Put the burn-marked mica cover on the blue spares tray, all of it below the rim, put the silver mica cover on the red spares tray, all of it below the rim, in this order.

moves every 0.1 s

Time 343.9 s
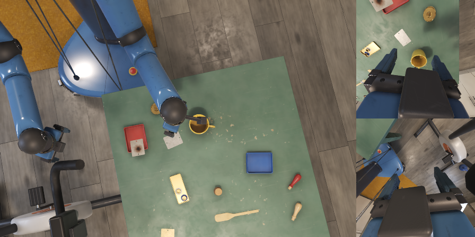C584 R395810260500600500466500406094e363767336 L495810281501600498537501593094e460778353

R499500502 L500500501500500500472
R495500506499501496500 L497503498497494499500
R488500512496503490500 L492505493492485497500
R479500518492504486500 L487508489487476496500
R471498523488506483500 L482509485483468497500
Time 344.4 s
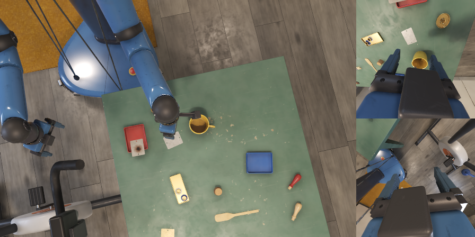C584 R388810266516598491462498408094e356772345 L491813276508599486510514599071e457779357

R469497525484507483500 L480511483480464501500
R469497524481507486500 L480511482478464504500
R467498524482508494500 L481511482477466506500
R463499526487509503500 L481511481476467509500
R459500528491510509500 L480512482479467514500
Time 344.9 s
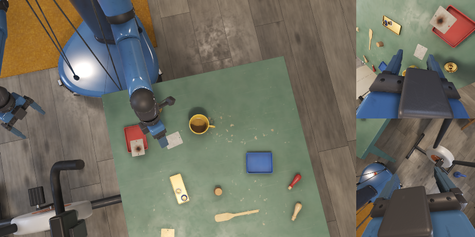C584 R368808279524588460447477418094e344780380 L480819265517588455445547570066e451779371

R458500529494510512500 L478513483485467518500
R463500526496509512500 L476513483489466521500
R471501520498507510500 L476513483492466523500
R483502513499504506500 L476514483493467524500
R494501505 L476514484493467524500
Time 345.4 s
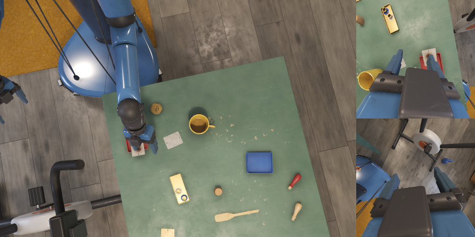C584 R353807289504588453443463427094e342778398 L467826255513585449403521510066e451779369

R499501502 L480512486495471521500
L485509490497478517500
L490506494498486510500
L495503498499494504500
hold
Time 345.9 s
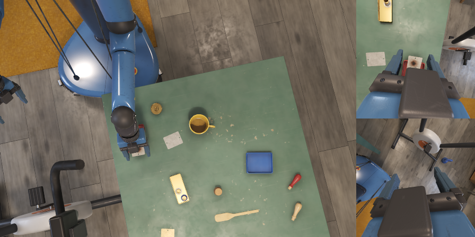C584 R352807289504588453443463427094e342777398 L461829250511585449402500480066e451779364

L499501501
hold
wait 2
L500500502
hold
R501502503
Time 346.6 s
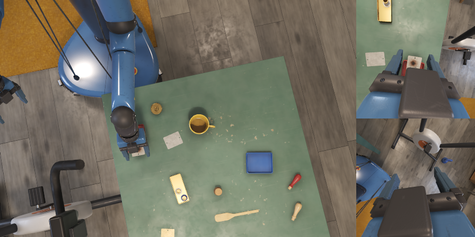C584 R352807289504588453443463427094e342777398 L460829250510585449402500481066e451779364

hold
hold
L500502501
L499511502
L497521502
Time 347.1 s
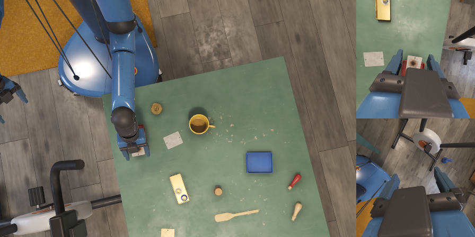C584 R353808290504588453443463427094e342777398 L460833251510585449402500481066e451779364

L497524502
L499522501
L500516501
L501510501
L501505501
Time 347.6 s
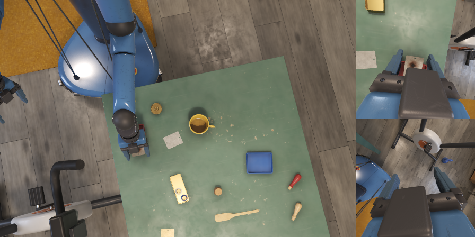C584 R353808290504588453443463427094e342777398 L459842250510585449402500481066e451779364

hold
L500500502
L500500502499499500479
hold
L500500501500500501500
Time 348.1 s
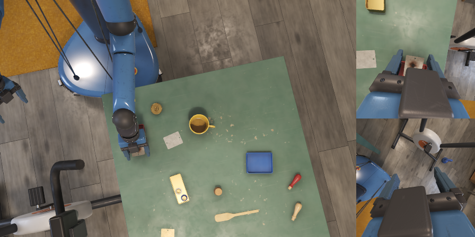C584 R353808290504588453443463427094e342777398 L459842251511585448402500480061e451779364

hold
hold
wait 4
L500501502
L500501503
hold
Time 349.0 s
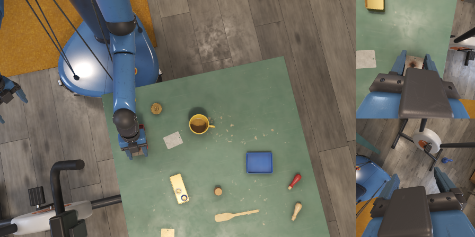C584 R353808290504588453443463427094e342777398 L459842251510585449402500480049e451779364

hold
hold
L501487501
L501471501
L500458501
L500452502
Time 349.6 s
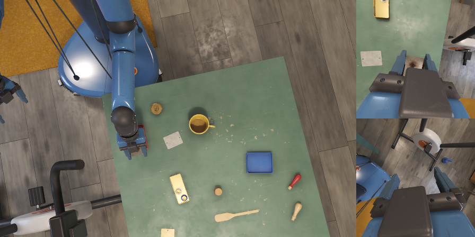C584 R353808290504588453443463427094e342777398 L459830251510585448402500480049e451779365

L500459502
L500471501
R500501501 L500485500
hold
hold
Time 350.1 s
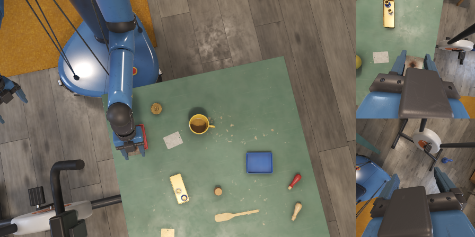C584 R352808290504588453443463427094e342777398 L459817251510585449402500480049e451779364

hold
hold
B499503499
B496508497
B493513494
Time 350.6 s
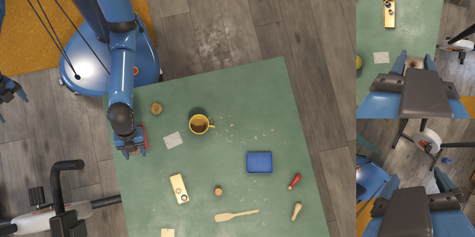C584 R353808291504588453442464427094e343777399 L460817251510585449402500481049e453779364

L503500503500500500500 B491518492
L503500503 B489524490
B487529488
B485532486
B483535485
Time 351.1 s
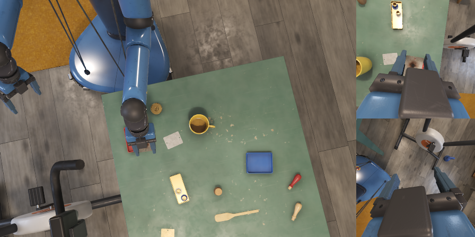C584 R365808299502588453439463430094e358777406 L470817254508585448401500485049e466779367

B481539483
B480542482
B480544481
B479545481
B479546481
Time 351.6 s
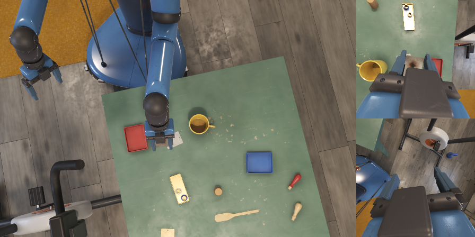C584 R384808310498588453434463434094e384777418 L485817258504585448400500492049e489779371

L500501501 B479546480
B478546480
B478544482
B480542482
B483539483
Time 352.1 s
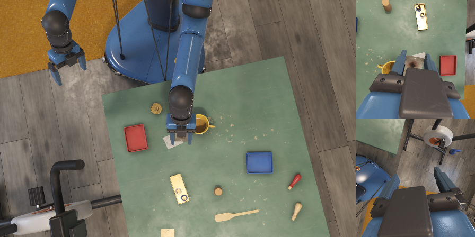C584 R404808321494588453429463440094e412778424 L501816262500585447400500500049e513779370

B485537484
B485534485
B485529487
B487524490
B490520492
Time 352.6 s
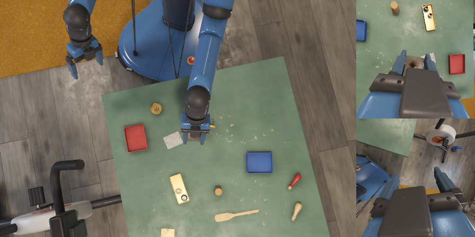C584 R418807327492588453427463443094e432778429 L512816263497585447400500505049e529779370

B493515494
B496509496
hold
hold
hold
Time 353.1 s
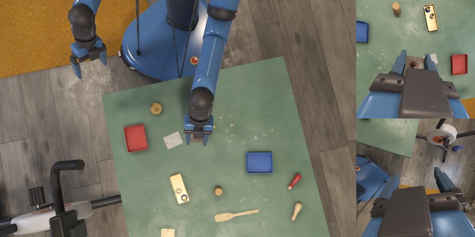C584 R420808327492588453426463444094e437778431 L514817262497585448400500506049e534779370

hold
hold
hold
hold
hold
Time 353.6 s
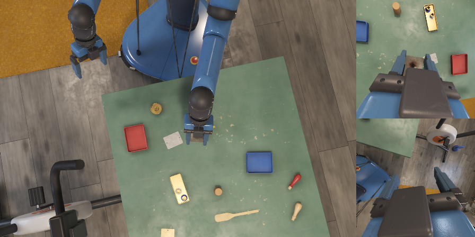C584 R420808327492588453426463444094e437778431 L514817262497585448400500506049e534779370

hold
L511502496
L525506490501499499500
L535509485502498499500
L542510483502498499500
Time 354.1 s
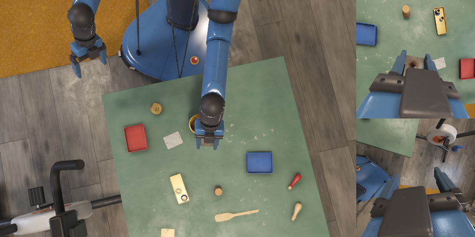C584 R420808327492588453426463444094e437778431 L526820258498586449400501504049e534779367

L545510482502498499500
L545510482
L544510482502499500500
L544510483502498500500
L544510483502498499500
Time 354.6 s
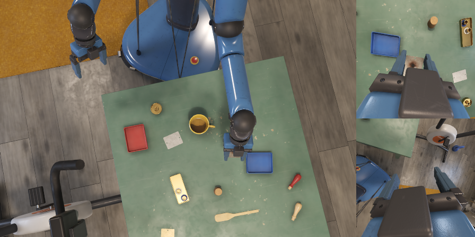C584 R420808327492588453426463444094e437778431 L551826248500588453400501501049e538777356

L545510482502498500500
L545510482502498500500
L542510483502499500500
L534508486501499500500
L524505490501499500500
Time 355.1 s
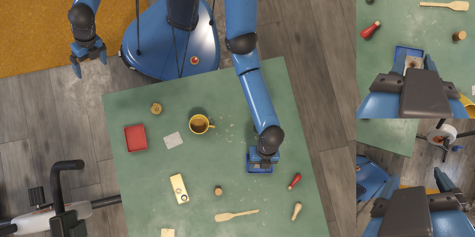C584 R420808327492588453426463444094e437778431 L573832238500590456400500499049e547771341

L514502495
L505500499
L501500500
hold
hold
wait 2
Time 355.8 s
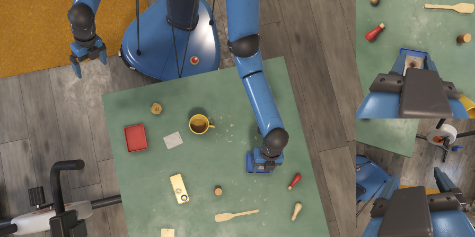C584 R420808327492588453426463444094e437778431 L575832238501590456400500499049e549769339

L500499500
L500499499
hold
hold
hold
L500509497
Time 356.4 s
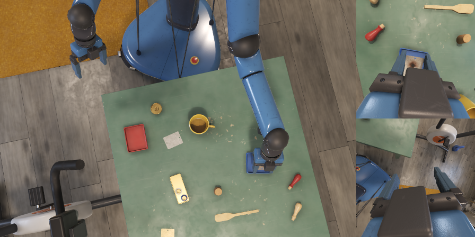C584 R420808327492588453426463444094e437778431 L575832237501590456400500499049e549769338

L501518494
L501521495
L500520498
L500515500
L500508500500500500510
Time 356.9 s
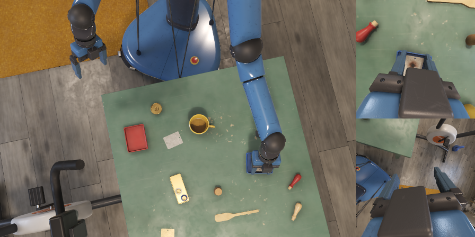C584 R420808327492588453426463444094e437778431 L576842235501590456400500499049e551767334

hold
hold
hold
hold
hold
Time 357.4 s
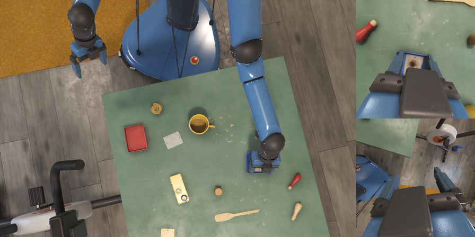C584 R420808327492588453426463444094e437778431 L576843235501590456400500499059e551766333

hold
hold
L499487501500500500482
L495474502500498499500
L482469505499496499500
L468471509499494499500
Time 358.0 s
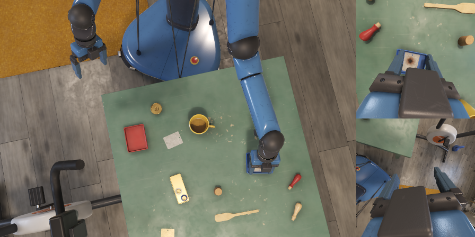C584 R420808327492588453426463444094e437778431 L572834236503590456400501496053e548769338

L458480512500493499500
L452489513500493499500
L450495514499493500500
L450498514499493500500
L451499514500494500500
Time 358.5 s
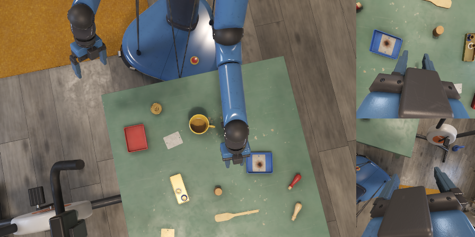C584 R420808327492588453426463444094e437778431 L546828244510589456402502482041e537775350

L451499514500494501500
L450500514499493501500
L450502515499493501500
L450503514499494501500
L451505514500494501500
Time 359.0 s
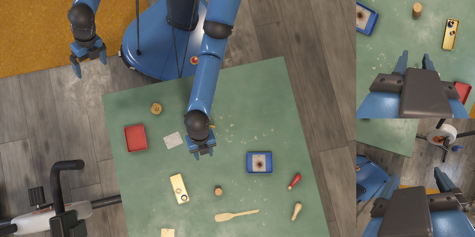C584 R420808327492588453426463444094e437778431 L518828252515588456405501469041e530776355

L453510514500494501500
L456514513499494500500
L467517510499495500500
L479516506500497501500
L489511503500498501500
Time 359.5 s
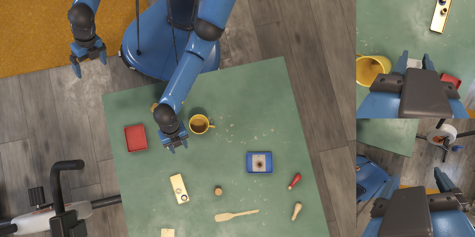C584 R420808327492588453426463444094e437778431 L497836258519588457408500460041e523775354

L496504501
L499501500
hold
hold
L500507497
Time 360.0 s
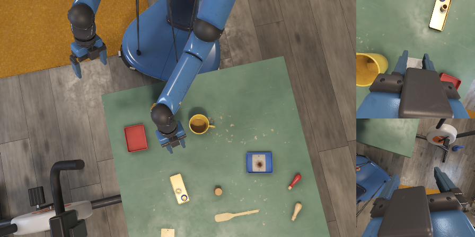C584 R420808327492588453426463444094e437778431 L496837258519588457409500459041e522775353

L501515494
L501518495500501500500
L500517497
L500512499
L500507501
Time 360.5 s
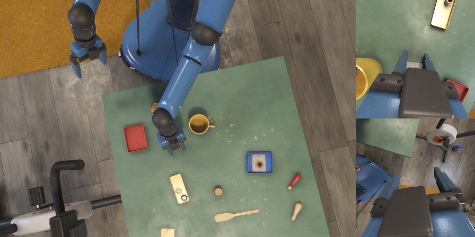C584 R420808327492588453426463444094e437778431 L496846256519588457408500460041e521774350

L498503506
L496503512501501500500
L493503517501504500500
L490503520501507500500
L490503518501512500500
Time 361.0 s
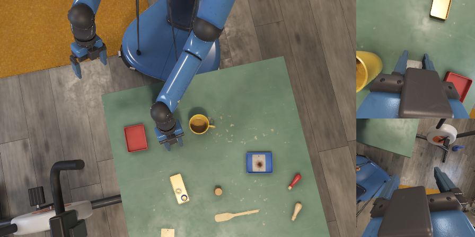C584 R420808327492588453426463444094e437778431 L493846261517588455406500465041e522775355

L492503514501516500500
L492503512502518500500
L493503512502519500500
L494503512501519500500
L496503513501519500500
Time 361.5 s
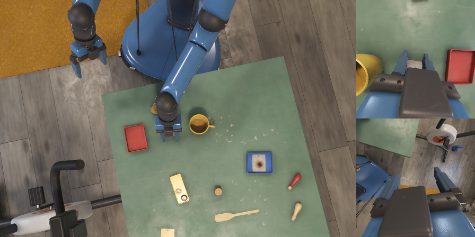C584 R420808327492588453426463444094e437778431 L489846267501588452400500498041e527778363

L496503514501519500500
L497503516501518500500
L500503519501514500500
L503503522501510500500
L506503526
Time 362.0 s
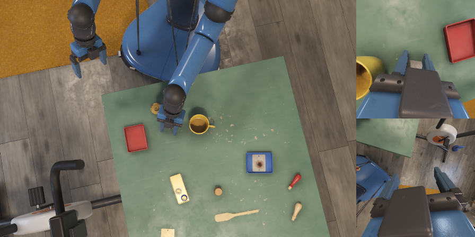C584 R420808327492588453426463444094e437778431 L488846275487588454404500527041e532779372

L509503528
L510503526501496500500
L510503524501490500500
L508503519501486500500
L507503516501483500500
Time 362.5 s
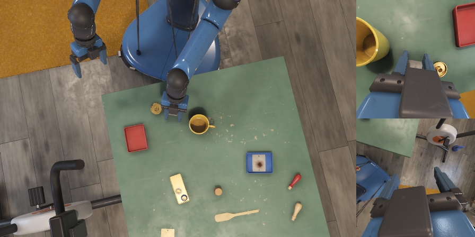C584 R420808327492588453426463444094e437778431 L492846288493588453401500515041e538779382

L507503515501482500500
L507503516501482500500
L505503517501482500500
L503503519501483500500
L500503523501490500500
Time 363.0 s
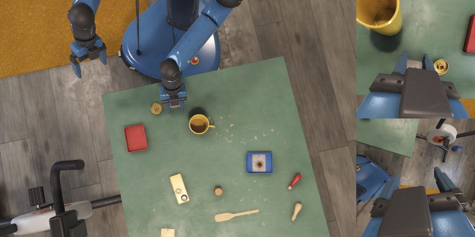C584 R420808327492588453426463444094e437778431 L495846296509588453402500482041e540779384

L496503528
L495503530501499500500
L495503530
L496503524
L497503519
